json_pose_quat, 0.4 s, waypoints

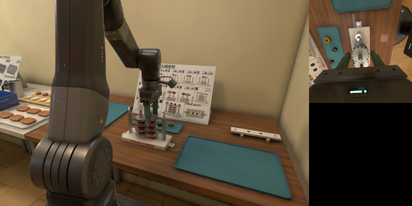R 458 11 121, 0 0 -100, -100 -1 0, 63. Base. Camera -153 -271 443, 85 37 -37, 40 -92 -1
{"arm": {"position": [0.458, 0.011, 0.121], "rotation": [0.001, -0.712, 0.702, -0.001], "gripper": 0.063}, "base": [0.000, 0.000, 0.000]}

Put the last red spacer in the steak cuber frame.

{"arm": {"position": [0.459, 0.020, 0.157], "rotation": [0.002, -0.712, 0.702, -0.001]}}
